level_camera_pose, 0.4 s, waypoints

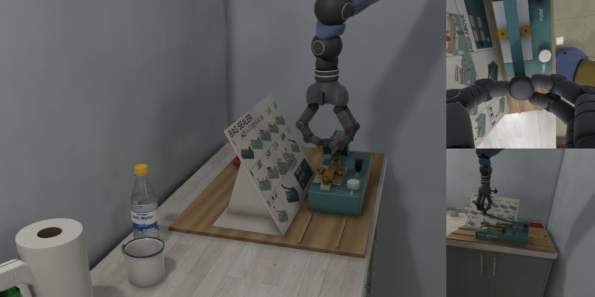R 263 461 1368, 4 100 -1, 86 -4 -51, 28, tips 0 -27 159, 15 24 160, -15 23 160. Base. Camera 657, -1 32 95, 100 3 0
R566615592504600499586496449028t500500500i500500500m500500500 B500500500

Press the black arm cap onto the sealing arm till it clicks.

R566619592503600498586497449013t500514494i500488495m500488495
